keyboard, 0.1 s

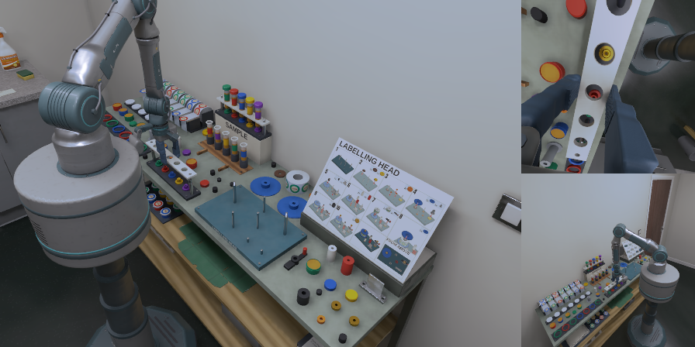R -371 933 1326, 0 100 0, -75 0 -66, 43. Base. Camera 1902, 1 60 80, 100 -2 0

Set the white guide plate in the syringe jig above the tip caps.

> x10
